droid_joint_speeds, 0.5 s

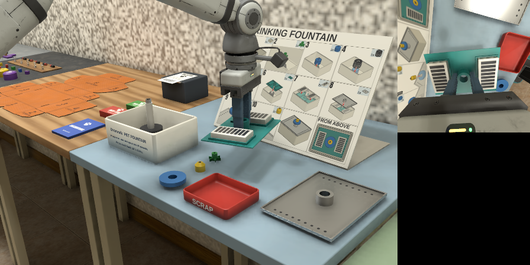R joints -1 49 66 0 65 64, 735 12 107, -1 0 -100, -90 -44 0, 29. Torso joints 497. Camera 150 -690 444, 52 77 -37, 82 -57 -6

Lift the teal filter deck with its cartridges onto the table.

[0.13, 0.25, -0.12, 0.01, -0.14, 0.40, 1.00, 0.000]
